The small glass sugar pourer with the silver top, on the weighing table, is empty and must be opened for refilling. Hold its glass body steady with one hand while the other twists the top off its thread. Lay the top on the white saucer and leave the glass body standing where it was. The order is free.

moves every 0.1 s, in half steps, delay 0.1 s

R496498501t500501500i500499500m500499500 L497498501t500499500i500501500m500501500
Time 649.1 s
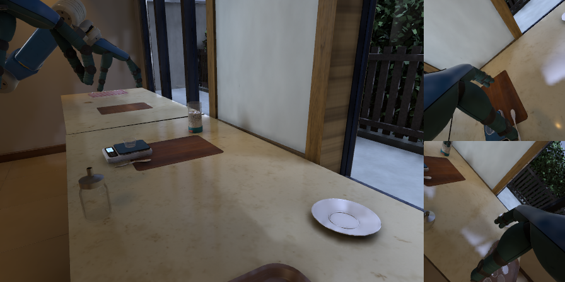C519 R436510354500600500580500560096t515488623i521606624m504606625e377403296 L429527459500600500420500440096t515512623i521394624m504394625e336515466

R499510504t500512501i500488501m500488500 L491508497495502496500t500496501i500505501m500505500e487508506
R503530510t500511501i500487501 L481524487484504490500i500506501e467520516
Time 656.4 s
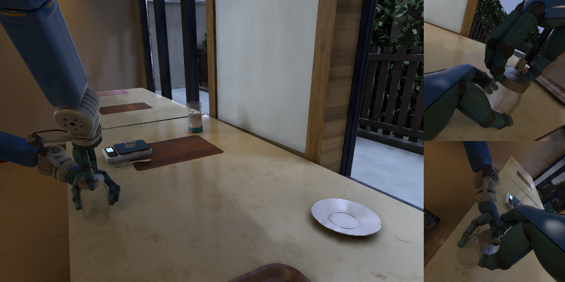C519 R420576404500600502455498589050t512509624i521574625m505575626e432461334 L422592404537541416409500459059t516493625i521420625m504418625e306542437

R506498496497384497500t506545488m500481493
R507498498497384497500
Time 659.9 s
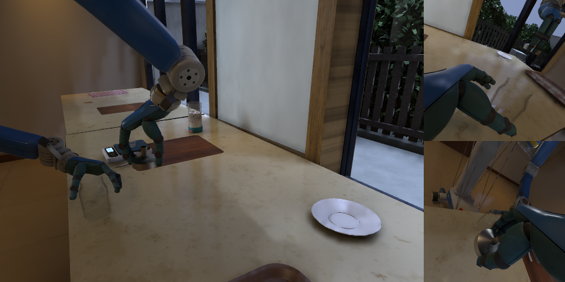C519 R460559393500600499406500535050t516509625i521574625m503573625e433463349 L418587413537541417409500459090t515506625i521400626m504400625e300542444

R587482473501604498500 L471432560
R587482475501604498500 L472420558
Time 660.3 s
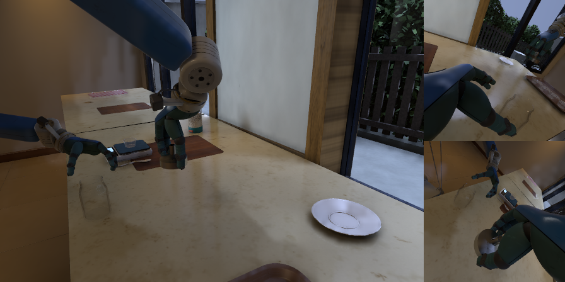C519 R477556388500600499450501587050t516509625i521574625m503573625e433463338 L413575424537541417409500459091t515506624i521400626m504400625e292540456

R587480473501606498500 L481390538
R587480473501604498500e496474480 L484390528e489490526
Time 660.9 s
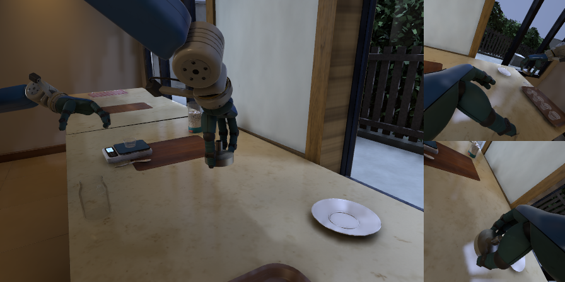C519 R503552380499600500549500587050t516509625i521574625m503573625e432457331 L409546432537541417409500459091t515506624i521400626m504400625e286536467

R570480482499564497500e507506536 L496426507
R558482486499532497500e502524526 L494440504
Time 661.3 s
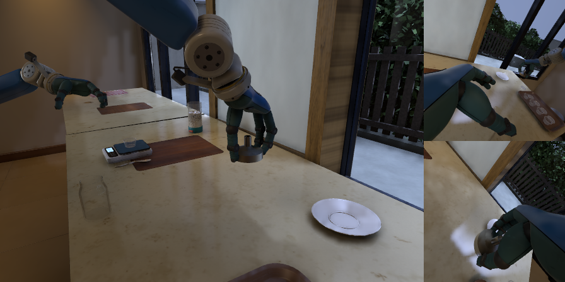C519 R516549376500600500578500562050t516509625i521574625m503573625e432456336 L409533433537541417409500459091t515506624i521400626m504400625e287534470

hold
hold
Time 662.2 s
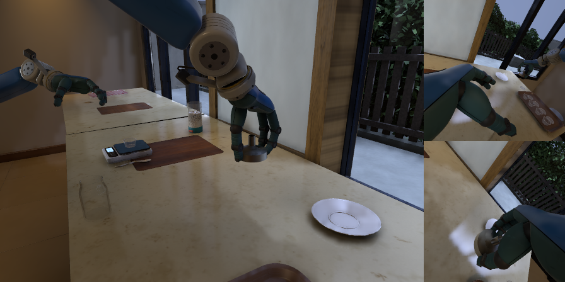C519 R517549376500600500578500563050t516509625i521574625m503573625e433457337 L409532433537541417409500459091t515506624i521400626m504400625e288535471

hold
R496496501 B505495502
B514487504
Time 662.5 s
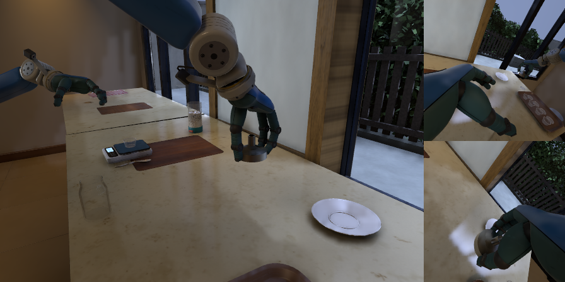C519 R517549376500600500578500563050t516509625i521574625m503573625e432457337 L409532433537541417409500459091t515506624i521400626m504400625e288535471

B524477507
B532468510
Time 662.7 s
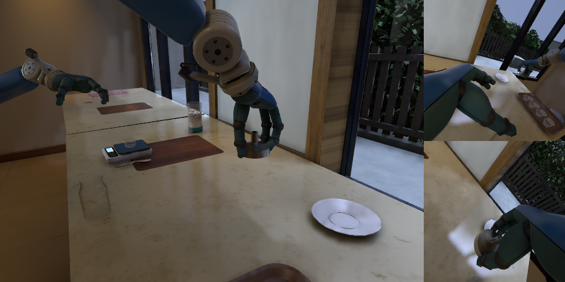C519 R520547378501600500577499563050t516509625i521574625m503573625e436457337 L411532434538540417409501459091t515506624i521400626m504400625e291535470

B540461513
Rt502546488i499470491 L511502491 B545457514
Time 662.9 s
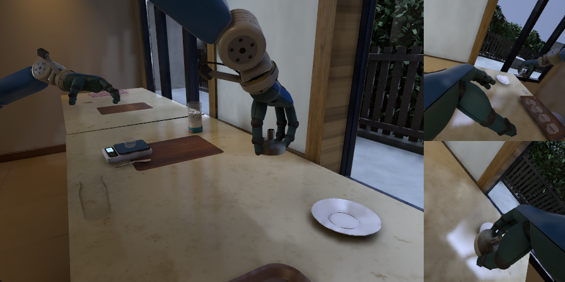C519 R530548380501600499576500565050t516509625i521574625m503573625e445457338 L421532434539540417410500457091t515506624i521400626m504400625e298535469

B548455515
B547456515
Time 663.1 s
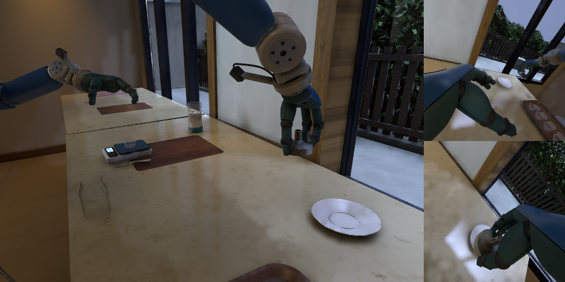C519 R544549383500600500575500566050t515509625i520574625m503574625e459458339 L434532434541541418411500455091t515506624i521400626m504400625e309535467

Rt502543489i500472491m502483494 B545458514
Rt501535493i500477494m502486496 B540463512
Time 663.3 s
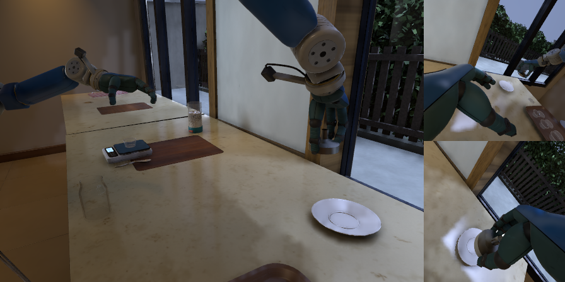C519 R558549386500600500574500568050t515509625i520574626m503574625e473457341 L447533435542541419412500453091t515506624i521400626m504400625e320535465

Rt501533494i500478495m502487496 B534468511
B525477508
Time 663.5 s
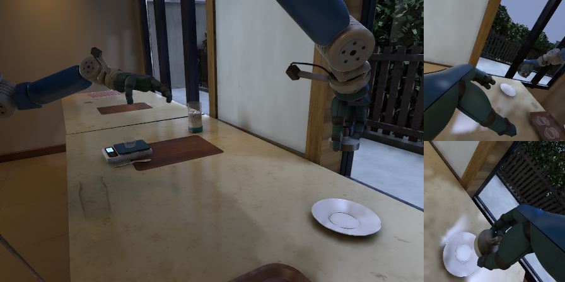C519 R569550389500600500572500569050t514508624i521574626m504574625e485457343 L457533436544541420412500452091t515506624i521400626m504400625e330535464

B516485505
Rt504540491i498475492m500485494
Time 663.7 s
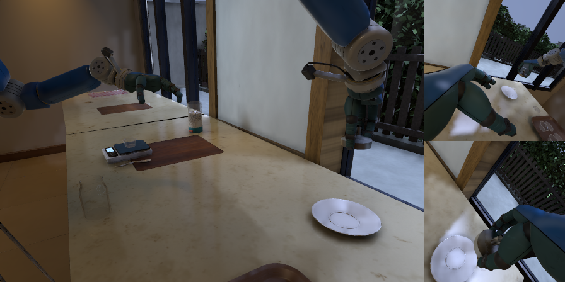C519 R576550391500600500572500570051t513508624i522573626m505574625e493456344 L463533437545541420413500451091t515506624i521400626m504400625e337535464

Rt505544489i498473491m500483494
Rt505547487i498471490
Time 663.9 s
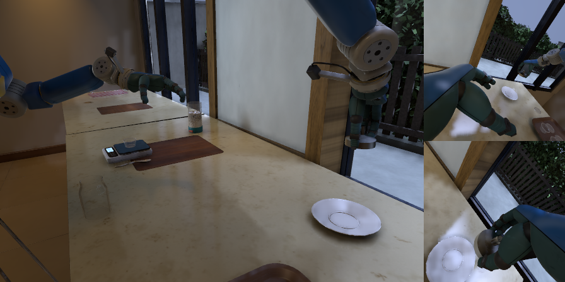C519 R577550392500600500572500570050t513508624i522573626m505574625e496456345 L464533438545541420413500451091t515506624i521400626m504400625e338535464

hold
Rt505547487
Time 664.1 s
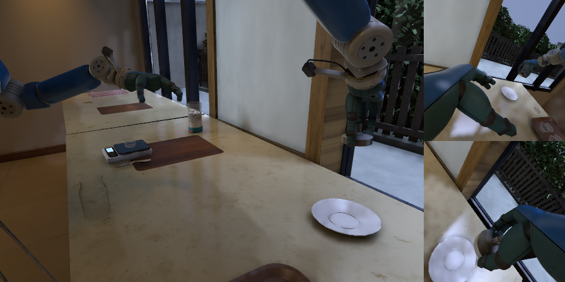C519 R575548392501600500572500570050t514508624i521573626m504573625e495456345 L462532438545540420413500451091t515506624i521400626m504400625e338535464

Rm501483494
hold
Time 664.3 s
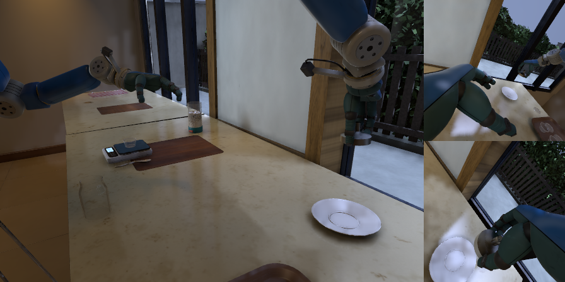C519 R575548392501600500571500570050t514508624i521573626m504573625e495457345 L462532438545540420413500451091t515506624i521400626m504400625e338535464

hold
hold
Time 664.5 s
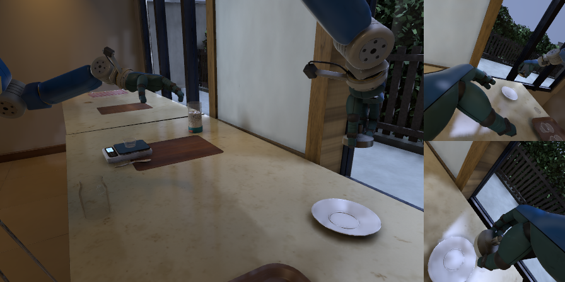C519 R576549392500600500571500570050t514508624i521573626m505573625e496457345 L463533438545541420413500451091t515506624i521400626m504400625e339535464

hold
hold
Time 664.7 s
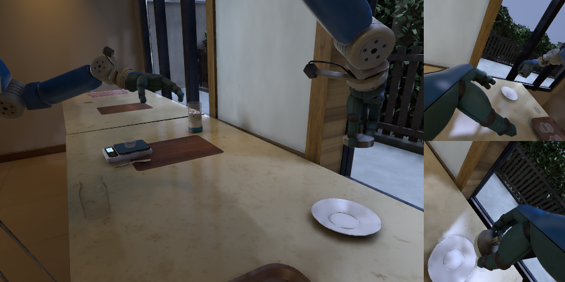C519 R576549391500600500572500570050t514508624i521573626m505573625e496457345 L463532437545541420413500451091t515506624i521400626m504400625e339535464

Rt506547487
R497500501 L498502499
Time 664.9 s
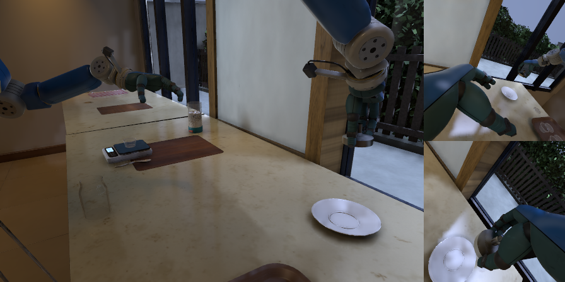C519 R576549392500600500572500570050t514508624i521573626m505573625e496457345 L463532438545541420413500451091t515506624i521400626m504400625e339535464

R496510499e501518503 L498510499e504512501
R496522499e499532502 L496524499e504528501
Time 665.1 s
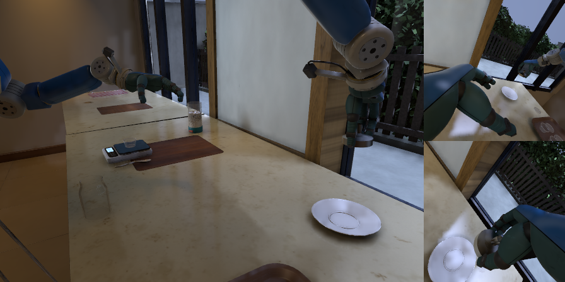C519 R576549392500600500571500570050t515508624i521573626m505573625e496457345 L463533438545541420413500451091t515506624i521400626m504400625e339535464

R496536499e499546502 L496538499e504542501
R497546501e501554504 L497548501e502548501
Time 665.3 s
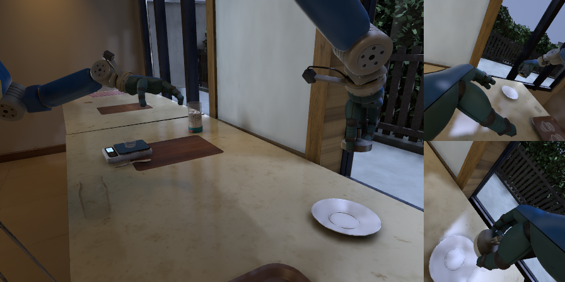C519 R575552392500600500572500570050t515508624i521573626m505573625e496459345 L463536437545541420413500451091t515506624i521400626m504400625e339537464

R497556501e501562504 L497558501e501550498
R497554501e501560504 L497554501e501550498
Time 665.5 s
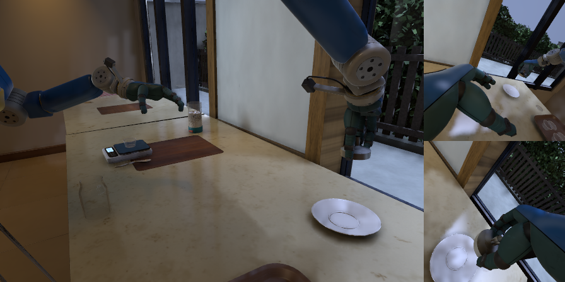C519 R576557392500600500571500570050t515508624i521573626m505573625e496464345 L463541438545541420413500451091t515506624i521400626m504400625e339541464

R496546499e501554503 L496548499e502548501
R496544499e501554503 L496546499e502548501
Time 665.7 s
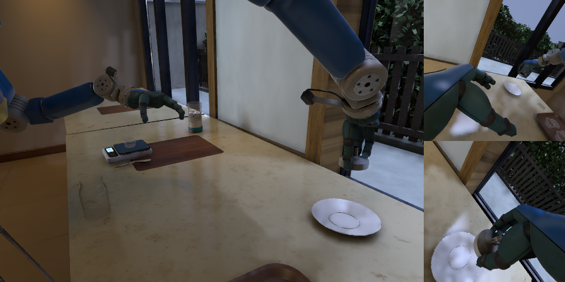C519 R576563392500600500571500570050t515508624i521573626m505573625e496470345 L463547438545541420413500451091t515506624i521400626m504400625e338546463

R496542499e499552502 L496544499e504548501
R497546501e501556504 L497548501e502548501
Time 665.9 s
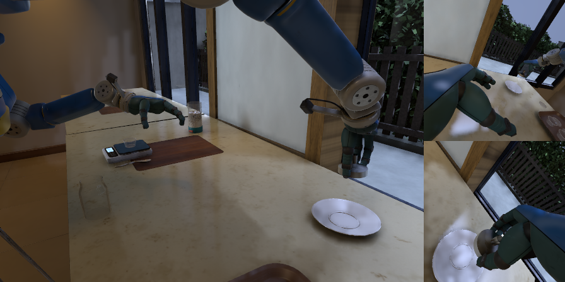C519 R576568392500600500571500570050t515508624i521573626m505573625e496474345 L463551438545541420413500451091t515506624i521400626m504400625e338551463

R497542501e501550504 L497544501e504546501
R496542499e501550503 L497544501e502546501
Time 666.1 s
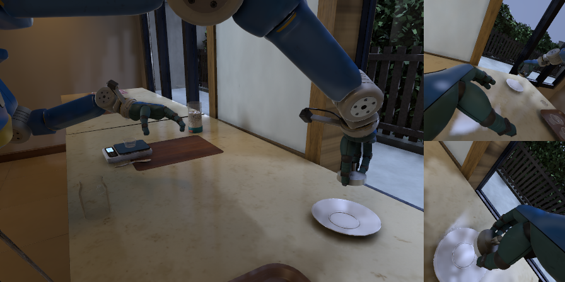C519 R576572392500600500571500570050t515508624i521573626m505573625e496479345 L463556438545541420413500451091t515506624i521400626m504400625e338555463

R496540499e499548502 L498542499e504546501
R496542499e499552502 L498544499e502548501
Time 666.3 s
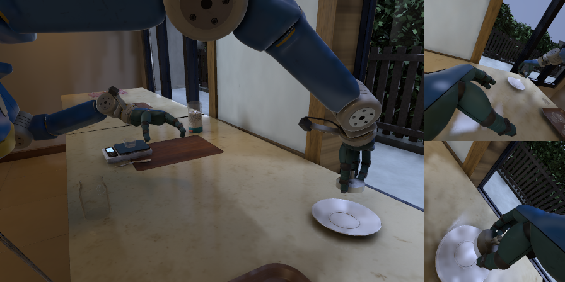C519 R576577392500600500571500570050t515508624i521573626m505573625e496483345 L463560438545541420413500451091t515506624i521400626m504400625e338560463

R497544501e501552504 L498544499e502548501
R497542501e501552504 L497544501e502548501
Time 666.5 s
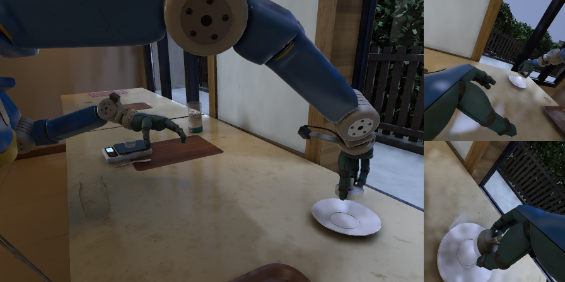C519 R575581392500600500571500570050t515508624i521573626m505573625e496488345 L463565438545541420413500451091t515506624i521400626m504400625e338564463

R498542499e499550502 L497544501e502546501
R498538499e499548502 L496542499e502546501
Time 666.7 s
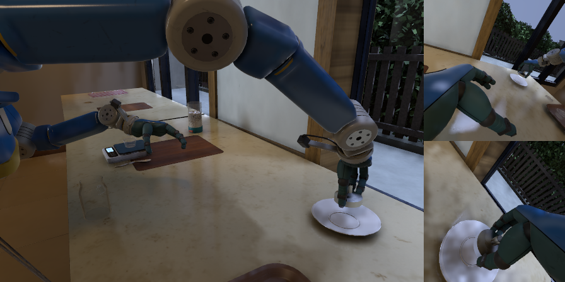C519 R576586392500600500571500570050t515508624i521573626m505573625e496493345 L463569438545541420413500451091t515506624i521400626m504400625e338569463

R496534499e499544502 L496534499e503546503
R496522501e499532502 L496524499e505538504
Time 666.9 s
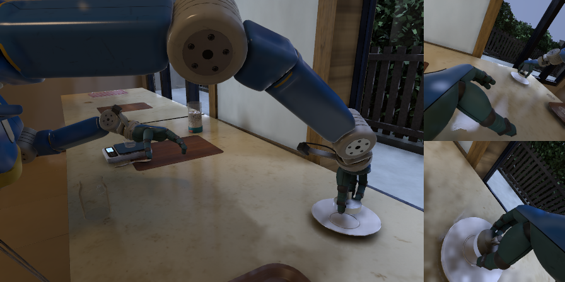C519 R576590392500600500572500570050t515508624i521573626m505573625e496497345 L463573438545541420413500451091t515506624i521400626m504400625e338573463

R496508501
hold
